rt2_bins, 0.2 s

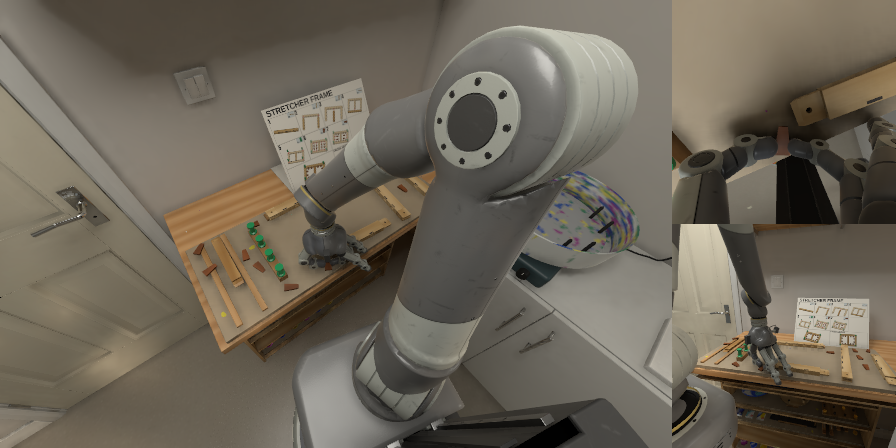R 383 16 23, -1 -5 -100, -22 -97 5, 11, tips 0 -20 158, 30 111 167, 0 15 160, -30 110 168. Camera 11 130 692, 59 -22 -78, -35 -94 0

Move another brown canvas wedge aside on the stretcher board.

0 128 128 136 128 128 127 255 128 128 128 128 127 129 128 128 128 128 128 128
